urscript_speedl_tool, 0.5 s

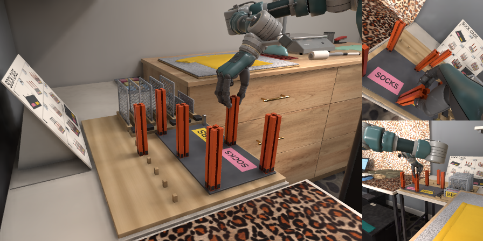R 145 244 724, 0 100 0, -90 0 -44, 21, tips 15 28 124, 24 63 126, 6 63 125, -10 43 56, -22 42 51. Base. Camera 401, 0 39 92, 100 1 0

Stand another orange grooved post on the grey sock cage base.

speedl(in_tool([-0.005, 0.020, -0.068, 0.00, 0.00, 0.00]), a=5)
rq_move(176)
set_thumb([-0.002, -0.027, 0.005])
set_index([0.002, 0.020, 0.002])
set_middle([0.002, 0.020, 0.003])
set_ring([0.000, -0.002, 0.000])
set_little([0.000, 0.000, 0.000])
set_base([0.000, 0.000, 0.000])
